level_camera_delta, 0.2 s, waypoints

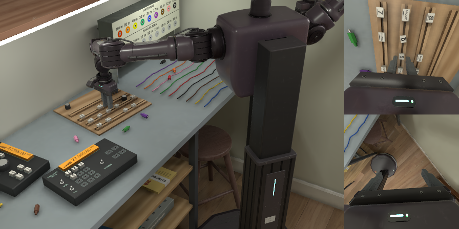R 586 709 1843, 0 100 0, 95 0 31, 110. L -315 982 1657, 0 100 0, -76 0 64, 23. Base. Camera 1038, -1 53 85, 100 3 0

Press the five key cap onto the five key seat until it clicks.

L500512499 B500500500
